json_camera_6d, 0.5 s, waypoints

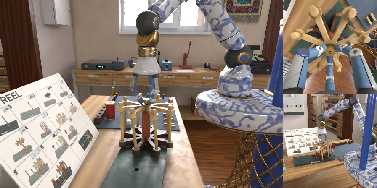R 18 19 684, -1 96 28, 99 -4 16, 19, tips 0 -18 146, 16 10 146, -14 7 146. Base. Camera 405, 0 -96 -28
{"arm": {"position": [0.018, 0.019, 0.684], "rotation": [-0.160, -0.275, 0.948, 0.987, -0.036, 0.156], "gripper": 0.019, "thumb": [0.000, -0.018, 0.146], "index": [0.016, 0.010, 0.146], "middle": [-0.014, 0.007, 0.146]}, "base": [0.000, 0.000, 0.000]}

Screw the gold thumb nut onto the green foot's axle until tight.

{"arm": {"position": [0.019, 0.018, 0.684], "rotation": [0.236, -0.265, 0.935, 0.972, 0.069, -0.226], "gripper": 0.004, "thumb": [0.000, 0.005, 0.134], "index": [-0.010, -0.006, 0.128], "middle": [0.012, -0.006, 0.128]}, "base": [0.000, 0.000, 0.000]}
